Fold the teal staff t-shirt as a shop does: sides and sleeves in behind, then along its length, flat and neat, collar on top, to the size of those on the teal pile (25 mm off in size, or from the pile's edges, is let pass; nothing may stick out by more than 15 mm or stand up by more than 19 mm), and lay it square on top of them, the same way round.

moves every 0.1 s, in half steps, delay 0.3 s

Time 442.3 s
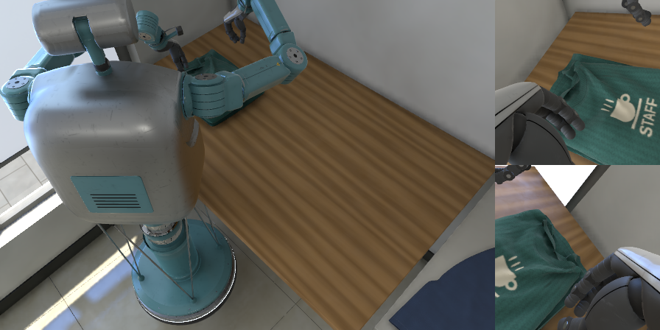C553 R483714548516598491418518554012t515533624i521560625m504560626e521690483 L435716513534590473506469405050t515486625i521421625m504421625e349681513

R513488487498496498500 L506488483
hold
hold
hold
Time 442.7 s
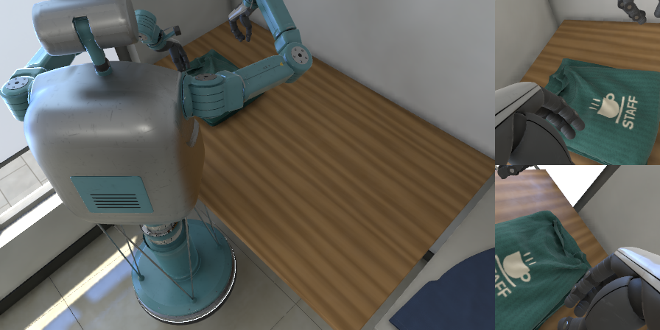C553 R487710544518598490417521552012t515533624i521560625m504560626e523688480 L437712508535590472501470405050t515486625i521421625m504421625e351680513

R500500500
B503503500
B511511499
B521520498
B525523497
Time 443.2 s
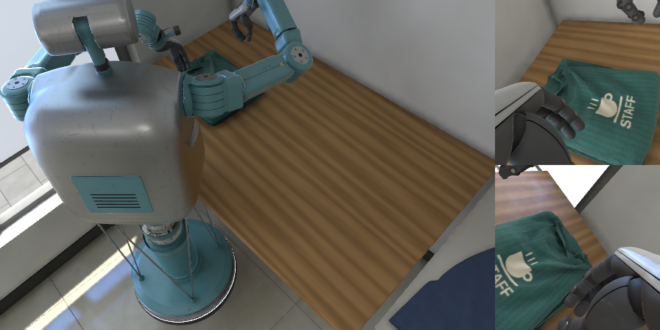C553 R487710544518598489417521552012t515533624i521560625m504560626e523688481 L437712508535589472501470405050t515486625i521421625m504421625e351680513

B521519498
B510509499
hold
hold
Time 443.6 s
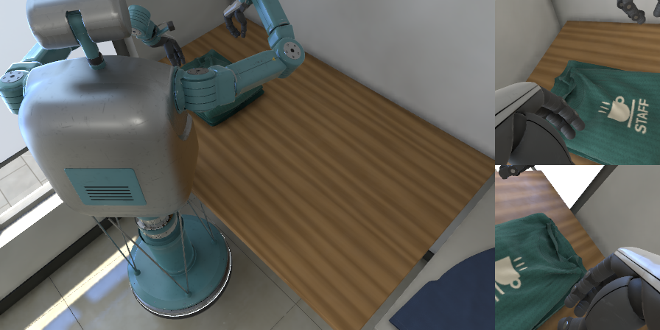C553 R478710554518598489417521552012t515533624i521560625m504560626e515688490 L428713519535589471501469405050t515486625i521421625m504421625e343680523

hold
L498502502
hold
hold
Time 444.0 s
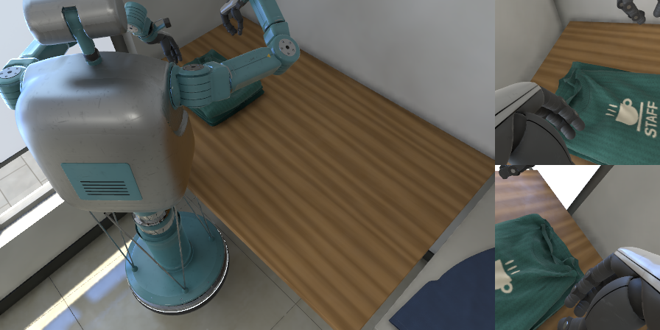C553 R479710554518598489417521552012t515533624i521560625m504560626e515688490 L429712518534589472501469405050t515486625i521421625m504421625e343680523

hold
hold
R491506511500506500500t500497500i500503500m500503500 L497504512500498502500t500502500i500497500m500497500
R482510520502510502500t500492500i500509500m500509500 L497510526503494506500
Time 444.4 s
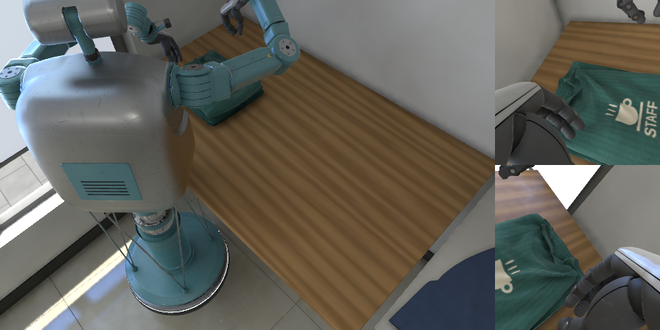C553 R479710554518598489417521552012t515533624i521560625m504560626e515688490 L429712518534589472501469405050t515486625i521421625m504421625e343680523

R473514529502514502500t500487500i500514500m500514500 L496514537503492508500i500498500
R471518531502518502500t500483500i500517500m500517500 L494516539505492510500
R469522533504520502500t500485500i500514500m500515500 L492518543505492510500
R467524535504520502500 L492522545505490512500
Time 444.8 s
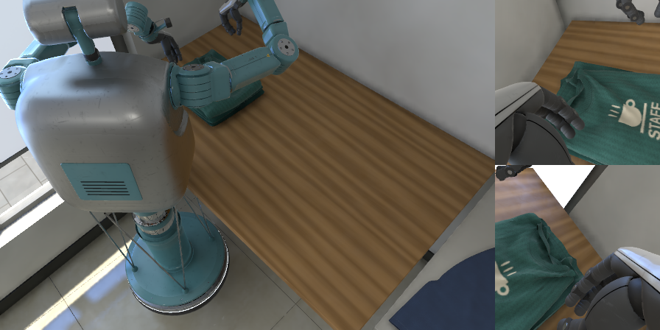C553 R476711557516598489420520556022t515528624i521565625m504565626e513689492 L428714522533591473504470405054t515487625i521419625m504419625e343680523

R465528538504522504500 L493526547505490512500
R465532538504524504500 L493530549505488512500
R463536538504526504500 L493532549505488514500
R463538538504528502500 L493534547505488514500
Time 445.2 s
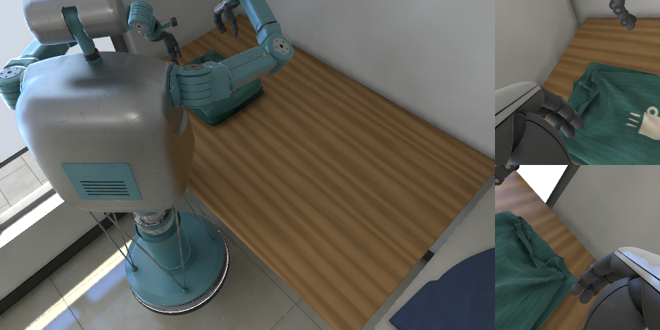C553 R469717565513599489430517569055t515512624i521581625m504582626e509692496 L426719532526594479513474404054t515487625i521418625m504418625e344680523

R465540538504528502500 L490538545507488513500
R467544535504528504500 L488540543508486515500
R469546533506528503500 L488542539508486515500e522502496
R471546531506528503500 L487544535508488515500
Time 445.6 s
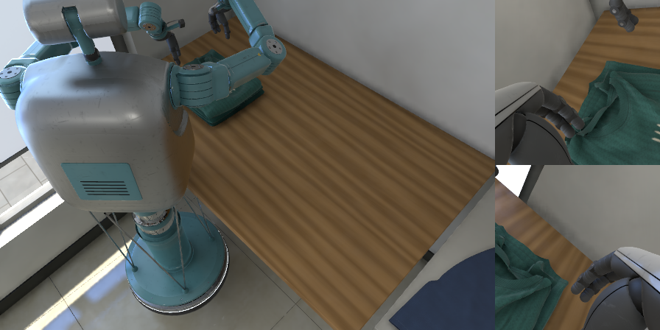C553 R461725573509599489444514582056t515511624i521582625m504582626e503695499 L424726542519597484524480405054t515488625i521418625m504418625e348681522

R473546529506526503500 L489544531507488513500
R474546527504526504500 L487544529505488514500
R478548524504526502500 L486544525505488512500
R480546522504522502500 L486542521505490510500
